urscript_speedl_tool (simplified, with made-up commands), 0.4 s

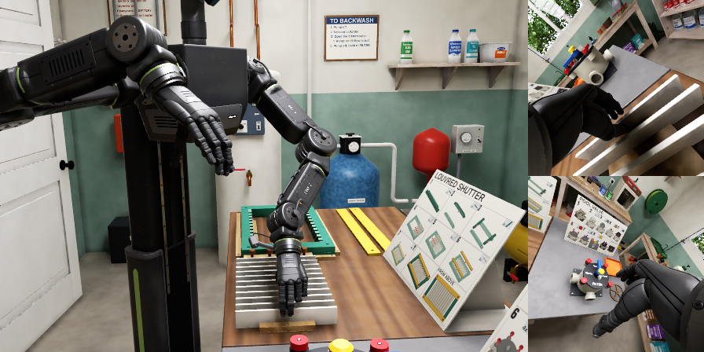R -97 126 668, 0 100 0, 86 0 -50, 81, tips 13 -10 103, 18 89 104, 3 90 105, -11 90 102, -24 88 86. L 38 493 904, 1 99 -14, -6 14 99, 15, tips 13 -26 104, 20 -53 105, 5 -53 105, -8 -34 55, -18 -33 50. Base. Camera 539, 0 21 98, 100 2 0

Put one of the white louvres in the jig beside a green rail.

right: speedl(in_tool([0.000, 0.000, 0.000, 0.00, 0.00, 0.00]), a=5)
right: rq_move(0)
right: set_thumb([0.000, 0.000, 0.000])
right: set_index([0.000, 0.000, 0.000])
right: set_middle([0.000, 0.000, 0.000])
right: set_ring([0.000, 0.000, 0.000])
right: set_little([0.000, 0.000, 0.000])
left: speedl(in_tool([0.000, 0.000, 0.000, 0.00, 0.00, 0.00]), a=5)
left: rq_move(255)
left: set_thumb([0.000, -0.016, 0.000])
left: set_index([0.000, 0.016, 0.000])
left: set_middle([0.000, 0.017, 0.000])
left: set_ring([0.000, 0.000, 0.000])
left: set_little([0.000, 0.000, 0.000])
set_base([0.000, 0.000, 0.000])
